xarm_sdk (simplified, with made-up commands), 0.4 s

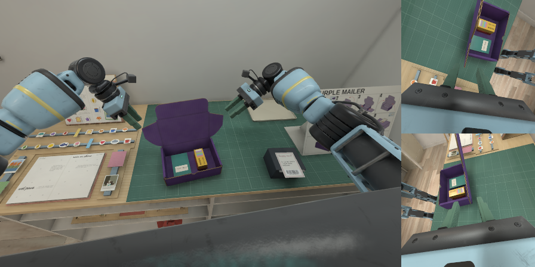R 593 -214 202, -12 76 -64, 99 9 -8, 41. L 559 150 228, -5 -39 -92, -99 -9 10, 40. Base. Camera 106 -12 630, 66 -10 -74, -16 -99 0
right.set_servo_cartesian([592.7, -214.2, 202.3, -173.2, -50.2, 90.1])
right.set_gripper_position(313)
left.set_servo_cartesian([559.3, 150.5, 228.1, 174.0, -22.5, -82.6])
left.set_gripper_position(310)
base.move(0.0, 0.0, 0.0)

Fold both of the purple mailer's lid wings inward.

right.set_servo_cartesian([587.7, -199.9, 194.7, -172.5, -50.2, 88.7])
left.set_servo_cartesian([562.9, 146.2, 216.8, 173.5, -22.4, -81.4])
base.move(0.0, -0.2, 0.0)
